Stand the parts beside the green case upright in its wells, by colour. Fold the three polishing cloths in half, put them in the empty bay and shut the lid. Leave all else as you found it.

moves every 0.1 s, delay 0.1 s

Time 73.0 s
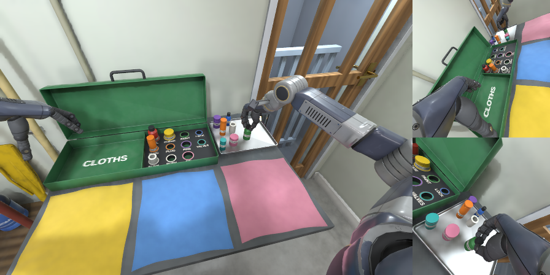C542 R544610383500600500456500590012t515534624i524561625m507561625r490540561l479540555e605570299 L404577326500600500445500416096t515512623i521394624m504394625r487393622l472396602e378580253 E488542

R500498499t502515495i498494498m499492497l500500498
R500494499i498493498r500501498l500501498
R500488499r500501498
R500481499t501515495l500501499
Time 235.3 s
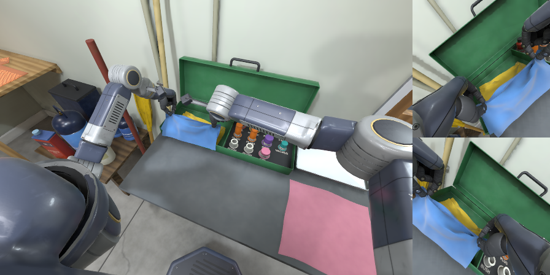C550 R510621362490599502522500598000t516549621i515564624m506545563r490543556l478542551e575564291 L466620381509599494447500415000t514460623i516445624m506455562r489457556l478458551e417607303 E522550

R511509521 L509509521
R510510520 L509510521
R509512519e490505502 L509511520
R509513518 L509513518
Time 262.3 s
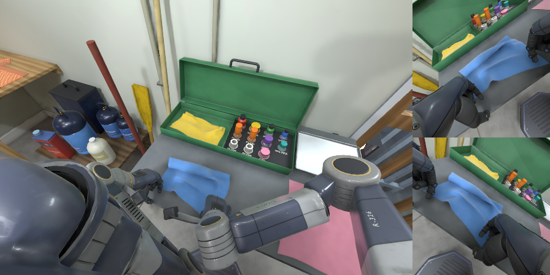C550 R500645284481598491529514595016t515525624i515568625m507543574r490540566l478539559e576587286 L457645303508598480454486412016t515475624i515432626m507457574r490460566l478461559e485630246 E522550

Le485503488
Le486502489
Le486502489
Le486502490
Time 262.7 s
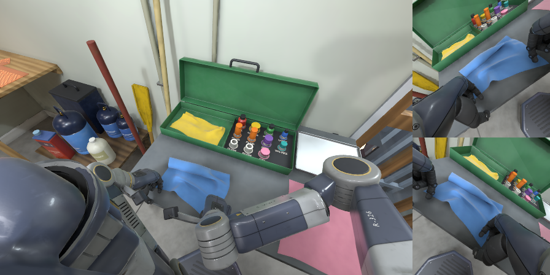C550 R500645285481598491529514595016t515525624i515568626m507543574r490540566l478539559e576587287 L457645303507598480454486412016t515475624i515432626m507457574r490460566l478461559e478631241 E522550

Ri499502500 Le487501491
Le487501491
Le487500491
Le487500491
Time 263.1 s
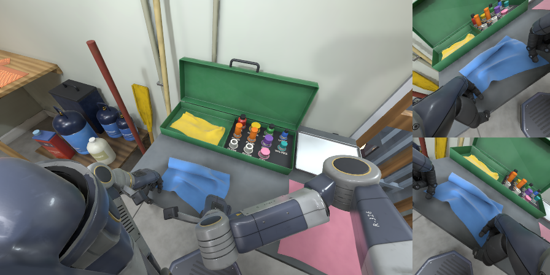C550 R500645285481598491529514595016t515525624i515568626m507543574r490540566l478539559e576587287 L457645303508598480454486412016t515475624i515432626m507457574r490460566l478461559e473632237 E522550

Le487500492
Le487500492
Le487499492
Ri500502500 Le486499492
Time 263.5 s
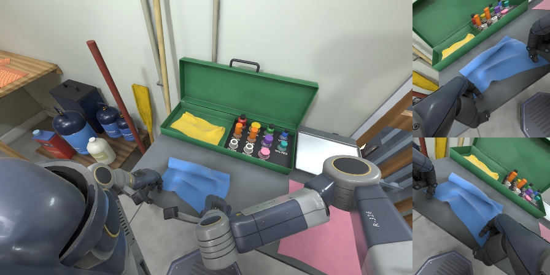C550 R500645285481598491529514595016t515525624i515568625m507543574r490540566l478539559e576587287 L457645303507598481454486412016t515475624i515432626m507457574r490460566l478461559e467631234 E522550

Le486499492
Le485498492
Ri499503500 Le484498492
Le483497492
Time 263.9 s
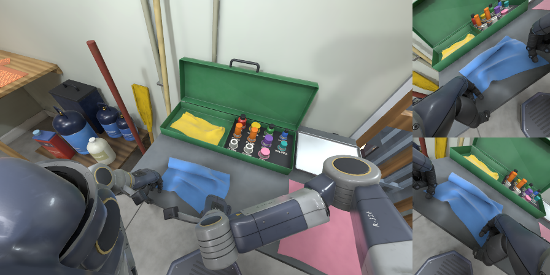C550 R500645285481598491529514595016t515525624i515568625m507543574r490540566l478539559e576587287 L457645303507598480454486412016t515475624i515432626m507457574r490460566l478461559e460631230 E522550

Le482496491
Le481496491
Le479495491
Le477494491
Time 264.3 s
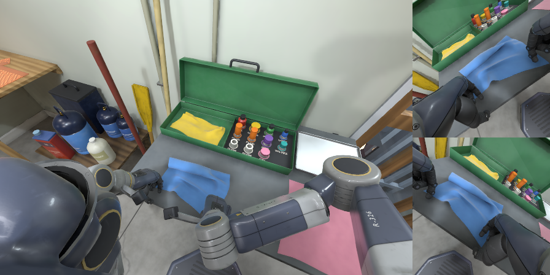C550 R500645285481598491529514595016t515525624i515569625m507543574r490540566l478539559e576587287 L457645303507598480454486412016t515475624i515432626m507457574r490460566l478461559e452629226 E522550

Le476492491
Ri500501501 Le474491491
Le471489491
Le469487491
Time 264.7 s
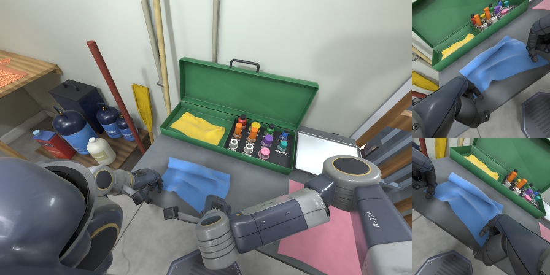C550 R500645285481598491529514595016t515525624i515569625m507543574r490540566l478539559e576587287 L457645303507598480454486412016t515475624i515432626m507457574r490460566l478461559e440625223 E522550

Le467484492
Le467483494
R500499500 L500498499e475488499
R501496501 L501495500e486496504
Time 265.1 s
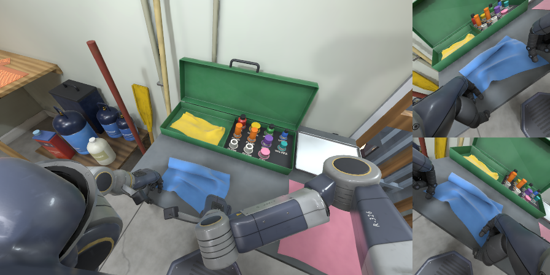C550 R500645285481598491529514595016t515525624i515569626m507543574r490540566l478539559e576587287 L457644303507598480454486412016t515475624i515432626m507457574r490460566l478461559e427619221 E522550

R503490504i500501500 L502490503e495504511
R505485506i500499499 L502485506e500511519
R507482510501501500500 L503482512501500499500e503517531
R510481515502501500500i500499500 L504480518e506521541
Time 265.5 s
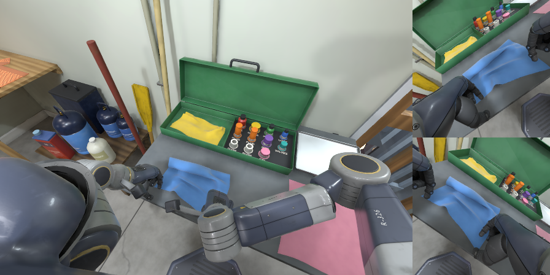C550 R502639288481598492530514594016t515525624i515568625m507543574r490540566l478539559e579583287 L458638307508598481454487412016t515475624i515432626m507457574r490460566l478461559e426623229 E522550

R513481518502500499500 L505481521502500499500e502517544
R514482519502500499500 L505483522502500499500e487506540
R514483519503500499500 L505483522502500499500e479499538
R513483519 L505482522503500499500
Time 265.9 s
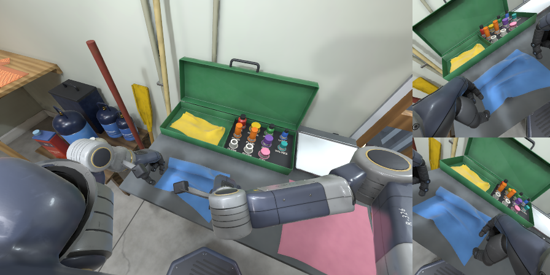C550 R508631297482598495530510595016t515525624i515569626m507543574r490540566l478539559e586577285 L460631317510598483454490412016t515475624i515432626m507457574r490460566l478461559e422627247 E522550

R512485516502500500500 L505485519
R510488513502500500500e511489496 L504488515502500499500
R507492508 L503492510
R504495504501500500500 L502495506
